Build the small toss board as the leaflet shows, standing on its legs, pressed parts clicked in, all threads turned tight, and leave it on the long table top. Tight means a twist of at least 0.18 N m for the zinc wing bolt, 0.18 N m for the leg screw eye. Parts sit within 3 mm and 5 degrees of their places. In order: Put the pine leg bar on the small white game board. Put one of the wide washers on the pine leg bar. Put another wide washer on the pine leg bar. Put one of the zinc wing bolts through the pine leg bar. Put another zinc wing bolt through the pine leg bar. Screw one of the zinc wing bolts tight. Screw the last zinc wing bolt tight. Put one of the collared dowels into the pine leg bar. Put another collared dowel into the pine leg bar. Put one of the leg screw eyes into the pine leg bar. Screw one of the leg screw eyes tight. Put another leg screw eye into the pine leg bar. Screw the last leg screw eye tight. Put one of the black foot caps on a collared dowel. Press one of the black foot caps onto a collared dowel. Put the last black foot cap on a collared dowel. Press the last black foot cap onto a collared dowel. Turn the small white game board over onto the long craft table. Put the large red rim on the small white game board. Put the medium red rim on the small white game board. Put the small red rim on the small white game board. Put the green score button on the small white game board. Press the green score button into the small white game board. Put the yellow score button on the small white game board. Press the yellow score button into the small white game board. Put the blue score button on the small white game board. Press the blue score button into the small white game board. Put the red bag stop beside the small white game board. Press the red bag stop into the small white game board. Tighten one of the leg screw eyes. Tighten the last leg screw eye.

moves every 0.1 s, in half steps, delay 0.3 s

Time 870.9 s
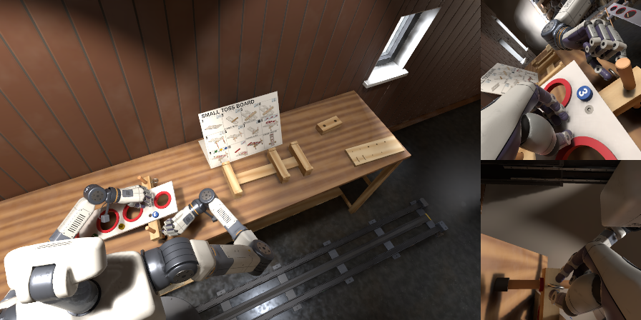C557 R441810369416554500479469407004t515533624i516560625m507543574r490540566l479539560e532774331 L418806393529595509409530473014t515468624i521439625m504438625r488438622l472436609e343782315

R501500502469520501500t501512497i502490497m500500499r500500499l500500499
R500500500484512501500t503529488i505474488m500500497r500500497l500500497 Lt500506501i499499500
R498500501491506501500t506537480i507466480
R500500500491506501500t506531484i506470483m500500497r500500497l501500497
R503500501492506498500t508530484i506469481m500500497r500500497l501501498
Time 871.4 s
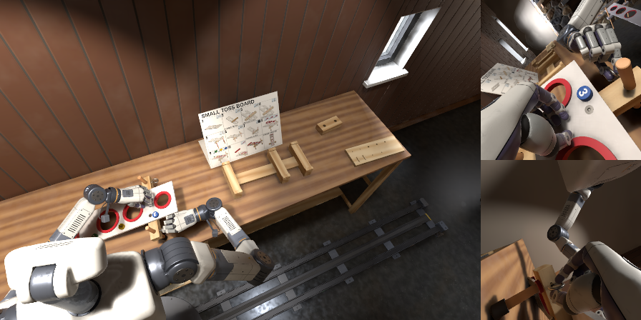C557 R441810369416554500458435437000t514536624i516557625m507543574r490540565l479539559e532776323 L418806393529595509409530473014t515468624i522439625m504439625r488438622l472436609e343782315

R504500499489508498500t510527486i505472484m500500497l501501498
R504500499476518499500t510524488i504475486m500500497r500500497l500500498 Lt499506502
R504502499458528499500t510521491i503479489m500500497l500500498e510494465 Li500501500m499500500
R504502499453532498500t511517493i502482491m500500497r499500497l500500498
R504502499458528499500t512514495i501485493m500500497l500501498
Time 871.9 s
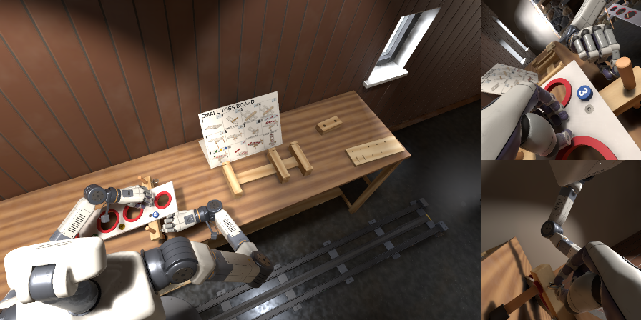C557 R441810369415553500455429446000t510541622i518554624m507543569r491540561l479540555e532777321 L418806393529595509409531473014t516467624i521438625m504439625r488438622l472436609e343782315

R503502501470522498500t513511496i500487494m500500497r500501498l500501498
R503500501482514498500t514510497i500489495m500501498 Lm501500500
Ri501491496r500501499l500501499 Lt498508501
Rt515513496i501489496m500501499r499501499
R504500502500504500500t514516495i501488495
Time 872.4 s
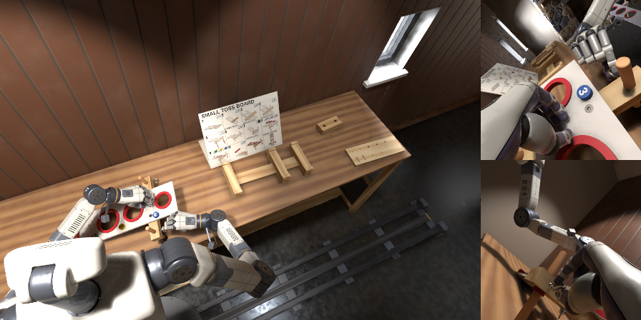C557 R441810368415553499448417483000t508539622i517554624m507544564r490541557l478541552e533776313 L418806393529595509409530473012t516466624i521439625m503439625r488438622l472436609e343782315

Rt514518494i502486494r500502499 Lt498509502
hold
Rt514516494i501488494 Li500499501
Rt513513495i500489495
R503500501506498498500t512511496i500491496 Lt497509502
R501500502521490498500t513514495i501489496
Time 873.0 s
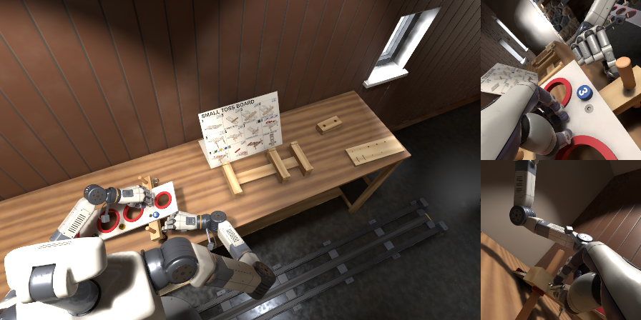C557 R441810369415553500447416486000t510539623i518554624m507545563r490543556l478542551e533776312 L418806393529595509409530473013t516467624i521439625m504439625r488438622l472436609e343782315

R502498503538478499500t514518493i502486494e500498533
R501498502557466499500t513520492i502485493 Li501499500
R503500501559462499500t506510497i501492497
R503500501550468500500t497500500i500501500 Lt497510501
R503500501536478500500t495497500i500503500
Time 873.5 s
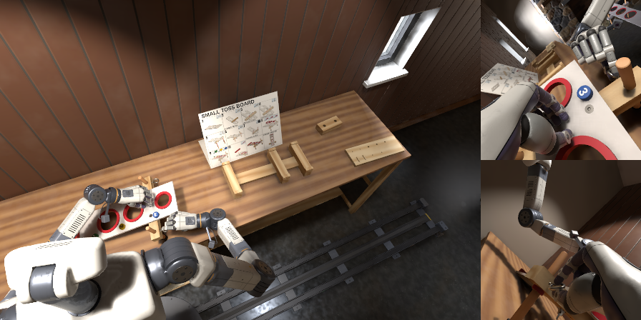C557 R441810369415553501449419470000t513538623i517554624m507545563r490543556l478542551e533776315 L418806393529595509409531473013t515467624i521439626m504439625r488438622l472436609e343782315

R502500499521488498500
R503498501511492498500t498498500i500501501 Li500499500
R506496501509494499500t500498500i500501501m500500502r500499501l500499501e509488511 Lt496510502
R513494501510494501500t502498500r500499502
R523490502510494501500i500501500 Li499498500
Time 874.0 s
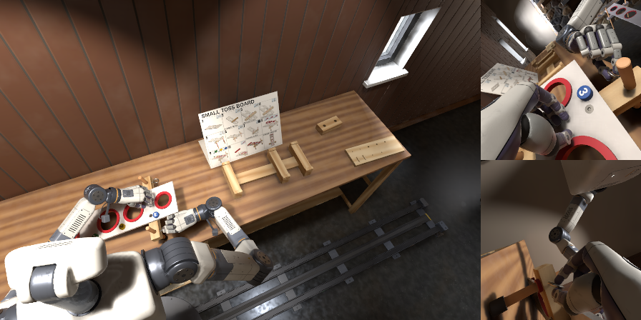C557 R441810369415553501461439431000t512536623i517556623m507545563r490543556l478542551e532776323 L418806393529595509409530473013t515467624i521439625m504439625r488438622l472436609e343782315

R530484502509494499500t501500500m500500502r500499502l500500502 Li499500500
R535478503506496498500r500500502
R540468510t501488501i499514501m500499505r500498503l501498503 Li500501500
R542456516t501481501i498521501m500499505r500498503l501498503
R542446520t502483501m499501504r500498503l500500502
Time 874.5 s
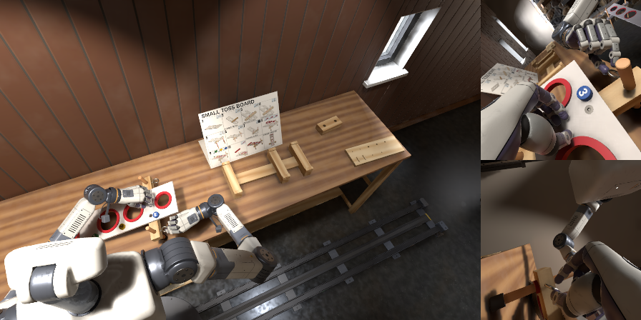C557 R446808368416554501464445424002t513533623i517557624m507545565r490542558l478541552e535773325 L418806392529595509409530473014t515467624i521438625m504439625r488438622l472436609e343782315

R543440522m499500505r500500502l500500502e526460507 Lt497510501
R544438523i500503500r500500502e526458507
R544438523m500499503r500500502l500500502e522462507
R538446521r500500502l501500502e517472503 Lt498510502
R526462514r500500502e509482503
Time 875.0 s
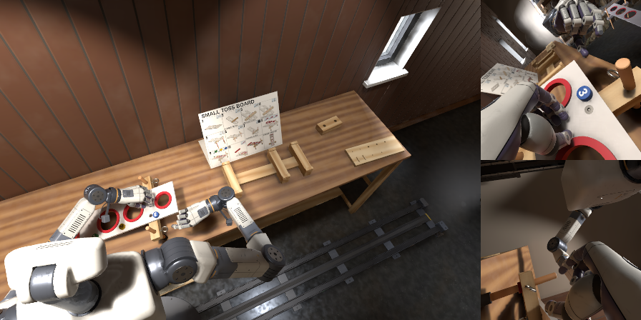C557 R457796372416554501465446423030t515516625i515578625m506544571r490539562l478540556e542764325 L418806392529595509409530473014t515467624i521439625m504439625r488438622l472436609e343782315

R516478509 L496510501t498509502
R506492506r500501501l500500501 L496508501
hold
R498500501 L496506501
L497504499
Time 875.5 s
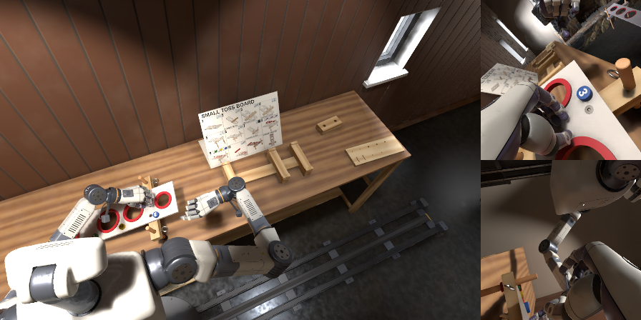C557 R465784376416554501465446423031t515514625i515579626m506543574r490539565l479539559e545757325 L418806393529595509409530473014t515468624i521439625m504439625r488438622l472436609e343782315

hold
L497502499
Lt499508501
L496502501
Lt500507501
L496500501500500500500t500506501
hold
Lt500505501
L497500499t500504500
Lt500503500
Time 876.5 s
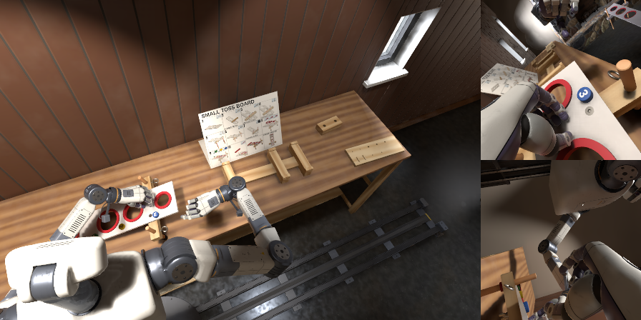C557 R466784376416554501465446423031t515514625i515579626m506543574r490540566l479539559e546757325 L419806393529595509409530473016t514470625i521439625m504439625r488438622l472436609e343782315

Lt500502500
Lt500501500
Lt500499500
L500500500
Lt500498500
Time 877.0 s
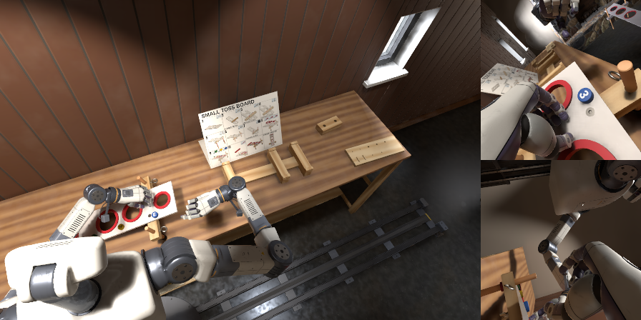C557 R466784376416554501465446423031t515514625i515579626m506543574r490540566l479539559e545757325 L418805392529595509409530473018t514472625i521439625m504439625r488438622l472436609e343782315

Lt500497500
hold
hold
L500498500
hold
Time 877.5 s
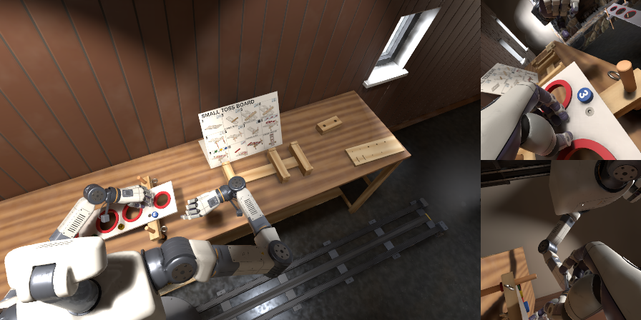C557 R466784376416554501465446423031t515514625i515579626m506543574r490540566l479539559e545757325 L418806392529595509409530473015t515469625i521439625m504439625r488438622l472436609e343782315

L500498500
L500496500
L500494500
L498486501
L497474499
L493452493t500511500i500488500m500488500r500489500l500489500
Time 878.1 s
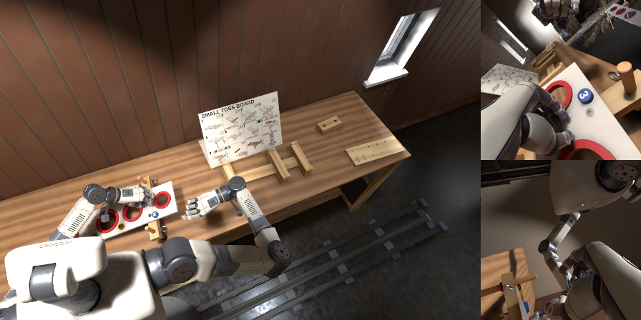C557 R466784376416554501465446423031t515514625i515579626m506543574r490540566l479539559e545757325 L418805392529595509409530473014t515468625i521439625m504439625r488438622l472436609e343782315

L482432481t500518500i500482500m500483500r500486500l501486500
L470414469m500484500l500486500
L465404461m500492500r500491500l500492500
L466412463l500496500
L474434472l500498500
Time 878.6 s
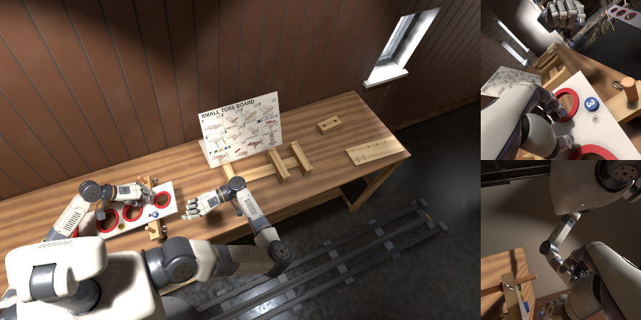C557 R466784376416554501465446423031t515514625i515579626m506543574r490540566l479539559e545757325 L416795391529595509409530473033t515477625i521429625m504429625r488429622l472427609e340779316

L485462484
L493484493
L499496498
hold
hold
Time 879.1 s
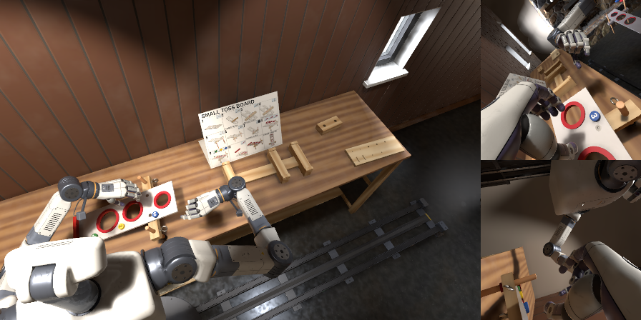C557 R465784376416554501465446423031t515514625i515579626m506543574r490540566l479539559e545757325 L409777383529595509409530473050t515486625i521421625m504421625r488420622l472418609e331775315

hold
hold
hold
hold
hold
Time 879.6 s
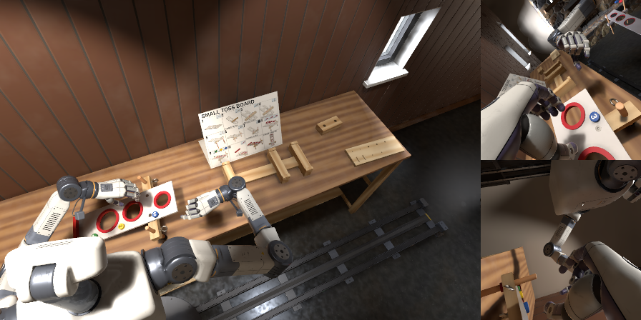C557 R466784376416554501465446423031t515514625i515579626m506543574r490540566l479539559e545757325 L409776383529595509409530473050t515486625i521421625m504421625r488420622l472418609e331775315

hold
hold
hold
hold
hold
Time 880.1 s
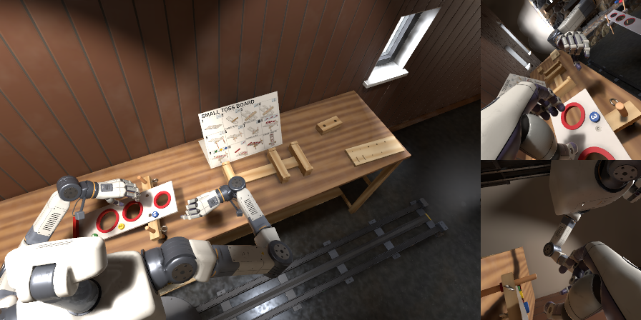C557 R466784376416554501465446423031t515514625i515579626m506543574r490540566l479539559e545757325 L409776383529595509409530473050t515486625i521421625m504421625r488420622l472418609e331775315

hold
hold
hold
hold
hold
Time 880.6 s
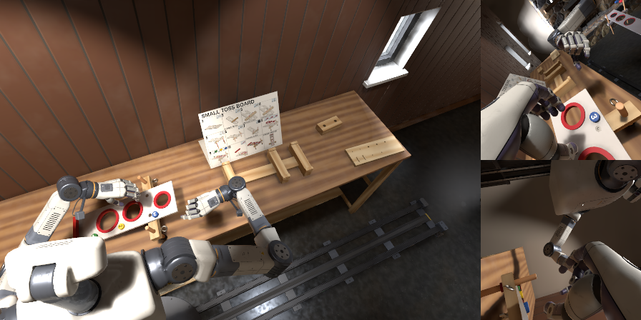C557 R466784376416554501465446423031t515514625i515579626m506543574r490540566l479539559e545757325 L409776383529595509409530473050t515486625i521421625m504421625r488420622l472418609e331775315

hold
hold
hold
hold
hold
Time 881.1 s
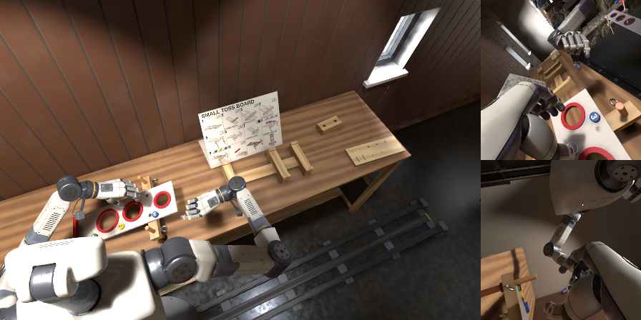C557 R466784376416554501465446423031t515514625i515579626m506543574r490540566l479539559e545757325 L409776383529595509409530473050t515486625i521421625m504421625r488420622l472418609e331775315

done
